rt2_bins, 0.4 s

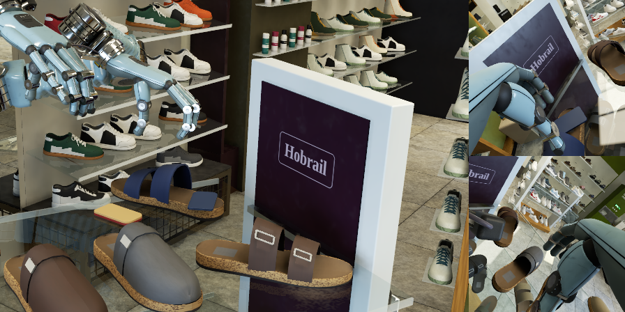R 505 -25 1388, 0 0 -100, 100 0 0, 108, tips 16 23 126, 25 155 127, 7 155 127, -11 156 122, -28 156 103. L 553 185 1298, 5 -10 -99, -88 -47 0, 66, tips 16 -47 128, 25 -130 128, 6 -130 127, -11 -131 123, -28 -134 106. Camera 1387 -826 1692, -52 79 -32, 83 56 5

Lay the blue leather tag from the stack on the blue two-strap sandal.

1 128 128 128 128 128 128 0 128 128 128 128 128 128 128 128 128 128 128 128 128 128 128 128 128 128 128 128 128 97 128 128 128 128 128 128 128 128 128 128 128 128 128 128 128
